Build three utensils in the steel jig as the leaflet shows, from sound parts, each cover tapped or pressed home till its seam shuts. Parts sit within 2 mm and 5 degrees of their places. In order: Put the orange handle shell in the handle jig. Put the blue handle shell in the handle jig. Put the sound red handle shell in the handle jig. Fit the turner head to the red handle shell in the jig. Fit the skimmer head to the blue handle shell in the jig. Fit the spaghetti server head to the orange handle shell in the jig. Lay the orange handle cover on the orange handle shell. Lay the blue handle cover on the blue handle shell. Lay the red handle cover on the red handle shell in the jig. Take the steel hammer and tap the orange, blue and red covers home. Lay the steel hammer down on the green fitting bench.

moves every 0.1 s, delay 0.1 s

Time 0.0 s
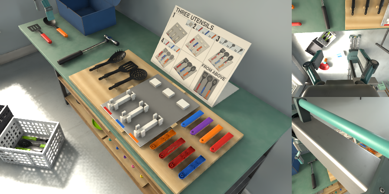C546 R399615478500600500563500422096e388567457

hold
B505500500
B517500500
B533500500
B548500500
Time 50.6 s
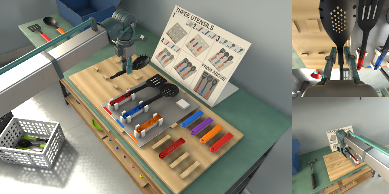C546 R480668456500600500562500422024e461614440

R549500448
R549500448
R549500448
R548500449
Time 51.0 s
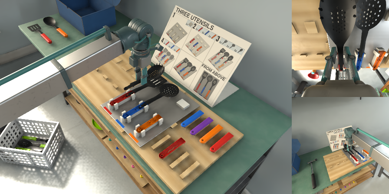C546 R496668439499600500562500422024e475614425

R548500449500499500500
R547501449
R546504451
R543508454
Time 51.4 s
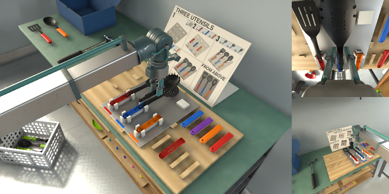C546 R512668422499600500563501422024e489614410

R534515464
R524520474
R513520486
R507516493499500499500
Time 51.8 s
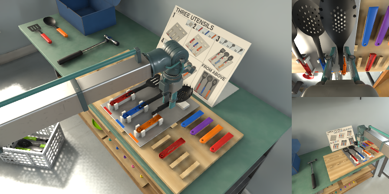C546 R522673410499600500563501422024e500617399

R503510497
R501506499
R500503500
hold
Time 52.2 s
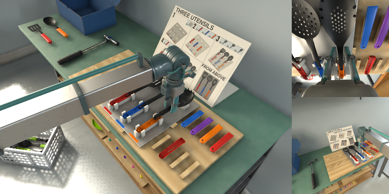C546 R523677409500600499563500422024e502621397

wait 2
R499503500
R499505500
R500507500
R500506500
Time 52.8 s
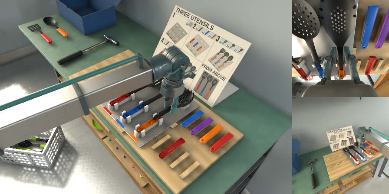C546 R523678409500600499563500422024e501622398

R500506500
R500505500
hold
hold
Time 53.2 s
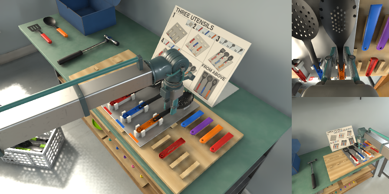C546 R523680409500600499563500422024e501624398

hold
R500500500500500501512
hold
hold
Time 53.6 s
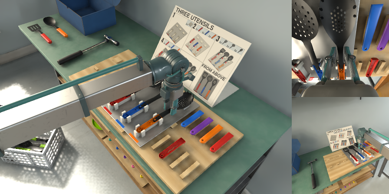C546 R523680409500600499563500422028e501624398

hold
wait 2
R500488500
R502476499
R513465491
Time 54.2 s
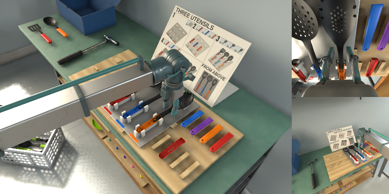C546 R523680409499600499563500422036e502624398

R526465481
R541474471
R551485464
R556494460500500499500
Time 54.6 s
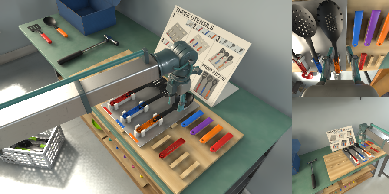C546 R530669404499600499563500422036e508614394

R558499459
R556504460
R552509463
R541515471
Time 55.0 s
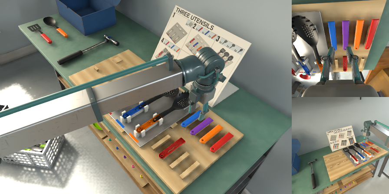C546 R548667391500600500563500422036e525613382

R529519479
R516519488
R508516494
R503511498
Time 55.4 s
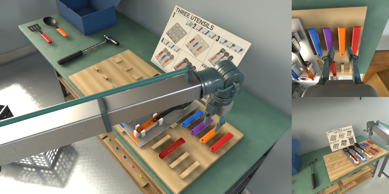C546 R559673383500600500563500422036e536618375

R501507499
R500504500
R500502500501500500500
hold
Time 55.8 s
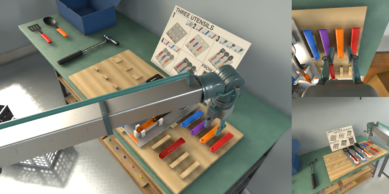C546 R560676382500600500563500422036e536620375

hold
hold
R500507501
R500514501
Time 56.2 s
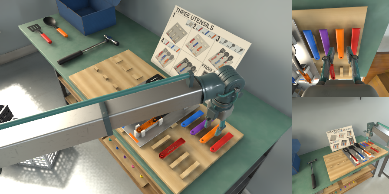C546 R560676382500600500563500422036e536621374

R500518501
R500517501
R500512500
R500508500
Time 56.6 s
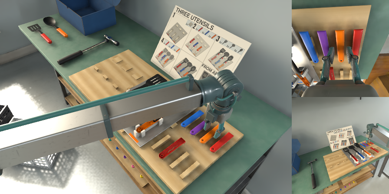C546 R560681383500600500563500422036e536625374

R500505500
hold
R500501500500500500465
hold
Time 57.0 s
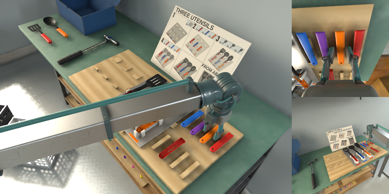C546 R560683383500600500563500422036e536627374

hold
hold
hold
hold
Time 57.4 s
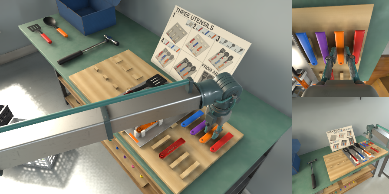C546 R560683383500600500563500422022e536627374

hold
hold
R500487500
R498474500
R488459502
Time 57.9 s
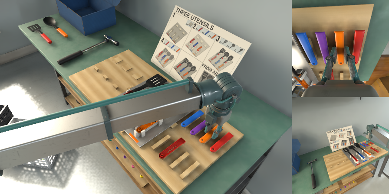C546 R560683383500600500563500422022e536626374

R475455504
R456464507
R441479508
R431492509
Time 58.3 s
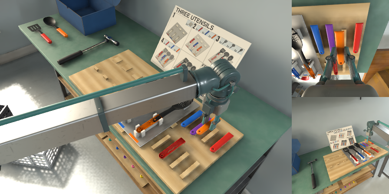C546 R554669384500600500563500422022e530615375

R428498510
R427500511
R427500511
R429502510
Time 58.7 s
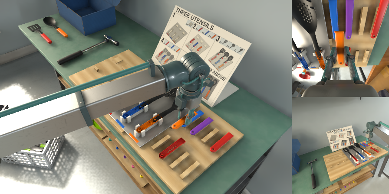C546 R531667387500600500563500422022e508613378

R433504509500499501500
R445509508
R458513506
R475515504
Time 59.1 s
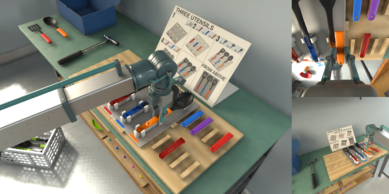C546 R509668391500600500564500423022e486614380

R487514502
R495511501
R499507500
hold
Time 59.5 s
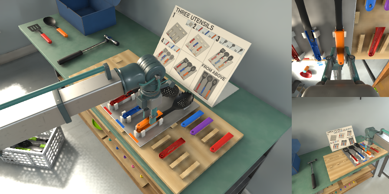C546 R502673392500600500564500423022e480618380

hold
hold
R500504500
R500507500
R500508500
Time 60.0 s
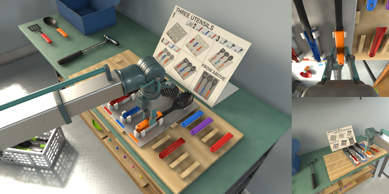C546 R502674392500600500564501423022e480619380

R500507500
R500505499
R500504500
hold
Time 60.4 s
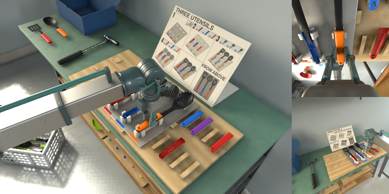C546 R502676392499600500564501423022e480621380

hold
hold
R500500500500501500513
hold
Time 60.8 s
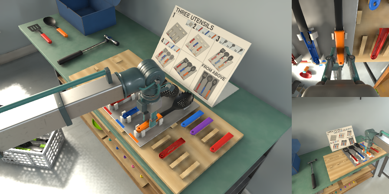C546 R502677392500600500564501423022e480622380

hold
hold
hold
hold
R501489500
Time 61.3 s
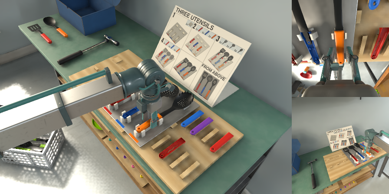C546 R502677392499600500563501422035e480622380

R505479501
R520472504
R536474508
R551483512
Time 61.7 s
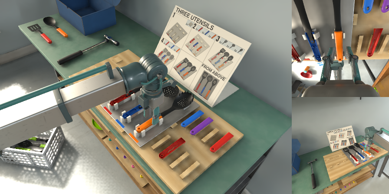C546 R505671392500600500563500422035e482617381

R559491514
R562496515
R563500514
R561504514500500499500
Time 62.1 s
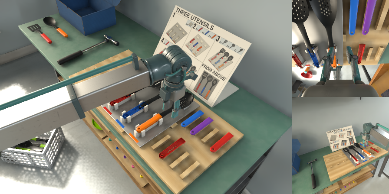C546 R524667396499600500563501422035e499613385

R556509513
R544516510
R531521507
R517520504
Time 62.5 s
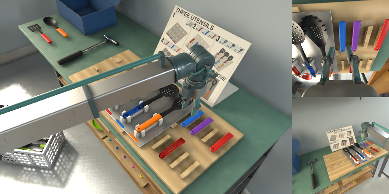C546 R542671400500600500563500422035e518615390

R508515502
R503509501
R501506500
hold
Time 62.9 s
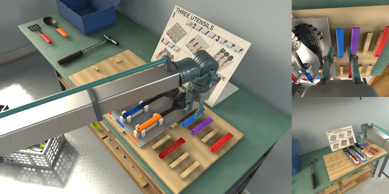C546 R545675401500600500563500422035e522620391

hold
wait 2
R500507500
R500514501
R500518501
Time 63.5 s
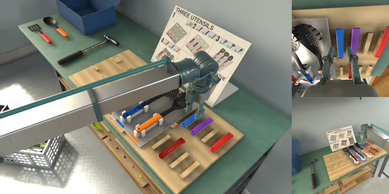C546 R545676401500600500563500422035e522621390

R500517501
R500512500
R500509500
hold
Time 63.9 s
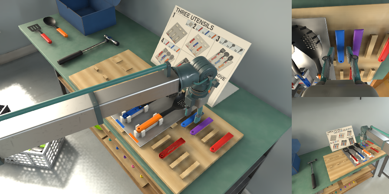C546 R545682401500600500563500422035e522626391

hold
hold
R500500500500500500465
hold
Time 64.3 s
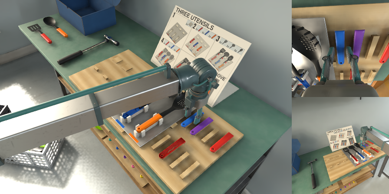C546 R545683401500600500563500422035e522627391

hold
hold
hold
hold
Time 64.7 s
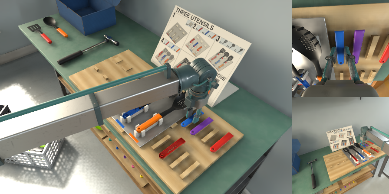C546 R545683401500600500563500422022e522627391

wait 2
R500487500
R499474500
R489460501
R476455503
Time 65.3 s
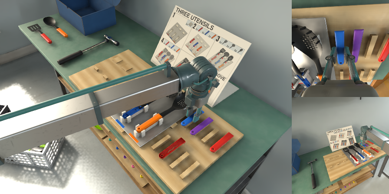C546 R545680401500600500563500422022e522624391

R457465505
R442479507
R433492508
R429498508
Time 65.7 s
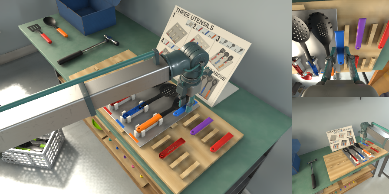C546 R534668402500600500563500422022e511613392

R428499509
R428500509
R430501509
R435504508
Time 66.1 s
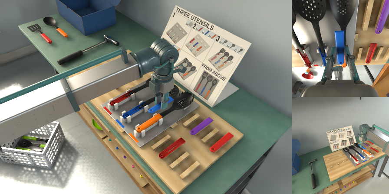C546 R510667406501600500563500422022e488613393

R446509506500499500500
R459513505
R475515503
R487514502
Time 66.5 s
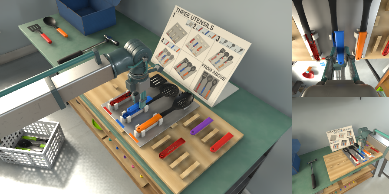C546 R491670408501600500563500423022e470615395

R495510501
R498507500500500501500
hold
hold
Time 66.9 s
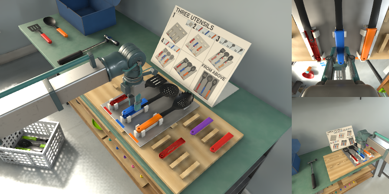C546 R488673409501600500564500423022e467619395

hold
hold
R500503500
R500507500
R500508500
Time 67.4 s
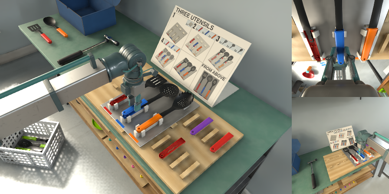C546 R488674408500600500564500423022e467619395

R500507500
R500505500500501500500
R500504500
hold
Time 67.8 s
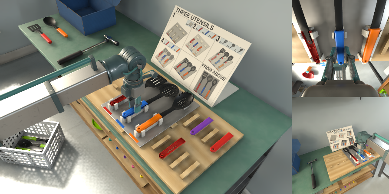C546 R488676408500600500563500423022e467621395

hold
hold
R500500500500500500513
hold
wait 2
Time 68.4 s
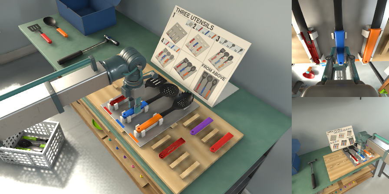C546 R488677408500600500563500422023e467622395

hold
hold
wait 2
R503488499
R508477497
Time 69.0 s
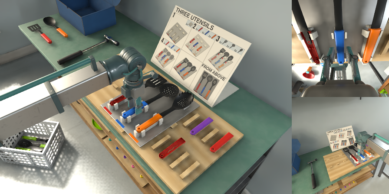C546 R488677408500600500563500422035e467622395

R524471490
R540475482
R556484476
R564492473
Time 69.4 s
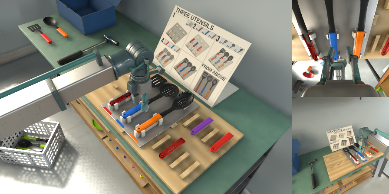C546 R496669405500600500563500422035e473615393

R567497471
R567500470
R567500470
R567500470
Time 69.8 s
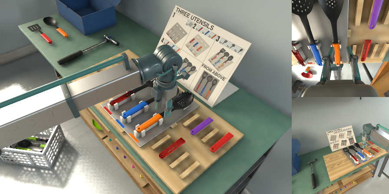C546 R518667395499600500563500422035e493613386

R568500471
R568500471
R568500471
R567500471
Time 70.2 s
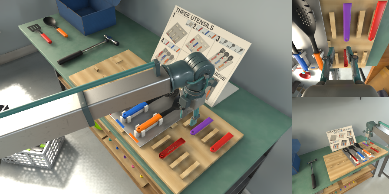C546 R540667386499600500563500422035e514613378

R565504472
R561508473
R549515479
R535520484
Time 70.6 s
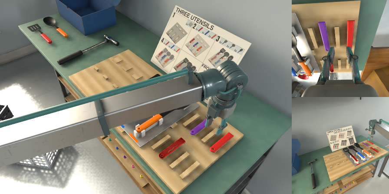C546 R560669376499600500563500422035e535614370

R519520492
R509516496
R503511498
R501507499
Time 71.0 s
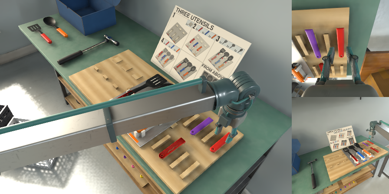C546 R567675373500600500563500422035e543619366

hold
hold
hold
R500507500
R501514500
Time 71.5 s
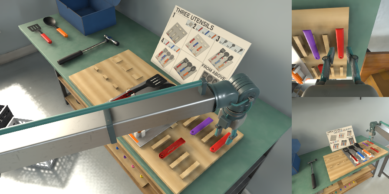C546 R567676373500600500563500422035e544621366

R501518500
R501517501
R500512500
R500509500
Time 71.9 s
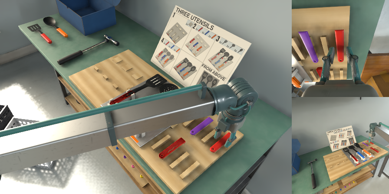C546 R568681373500600500563500422035e544625366

R500505500
hold
hold
R500500500500499500465
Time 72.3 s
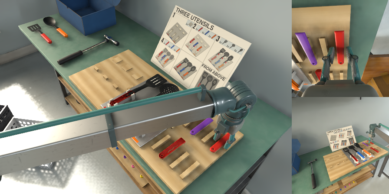C546 R568683373500600500563500422035e544627366

hold
hold
hold
hold
hold
